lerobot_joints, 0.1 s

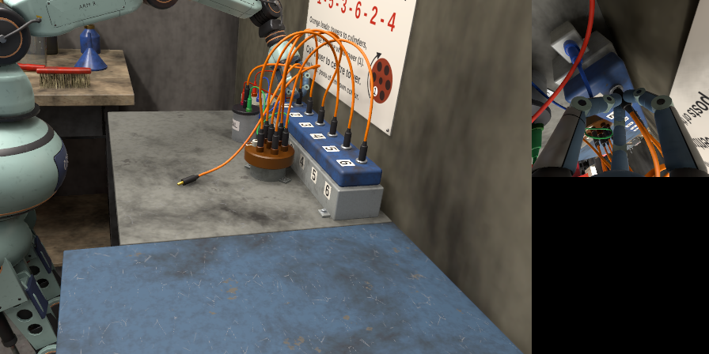R joints -21 66 38 -38 70 90, 729 126 146, 30 -48 -82, 46 -68 57, 7, tips 0 -6 143, 12 6 145, -13 6 145. Torso joints 322. Base. Camera 192 -1217 552, 30 86 -42, 95 -29 8
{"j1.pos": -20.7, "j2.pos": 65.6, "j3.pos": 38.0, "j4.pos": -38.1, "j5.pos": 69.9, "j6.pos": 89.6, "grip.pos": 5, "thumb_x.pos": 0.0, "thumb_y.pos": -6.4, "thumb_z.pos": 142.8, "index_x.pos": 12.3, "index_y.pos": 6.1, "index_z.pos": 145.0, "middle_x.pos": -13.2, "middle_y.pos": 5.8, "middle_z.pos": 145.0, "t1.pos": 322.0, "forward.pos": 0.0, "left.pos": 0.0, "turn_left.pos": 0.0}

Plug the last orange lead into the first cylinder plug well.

{"j1.pos": -20.6, "j2.pos": 66.0, "j3.pos": 37.2, "j4.pos": -37.7, "j5.pos": 70.3, "j6.pos": 89.0, "grip.pos": 13, "thumb_x.pos": 0.0, "thumb_y.pos": -21.4, "thumb_z.pos": 145.9, "index_x.pos": 18.3, "index_y.pos": 10.1, "index_z.pos": 146.0, "middle_x.pos": -18.2, "middle_y.pos": 10.8, "middle_z.pos": 146.0, "t1.pos": 321.7, "forward.pos": 0.0, "left.pos": 0.0, "turn_left.pos": 0.0}
